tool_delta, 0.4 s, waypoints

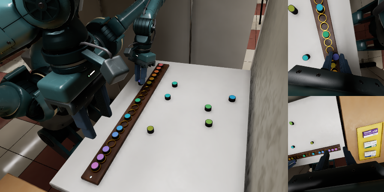R -117 252 249, 0 100 0, -40 0 -92, 44. L -74 462 670, -19 97 -17, -67 0 74, 22. Base. Camera 532, -8 63 77, 99 12 0

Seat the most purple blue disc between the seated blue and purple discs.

R500500500500500500500 L621422532507501479493 B500500500
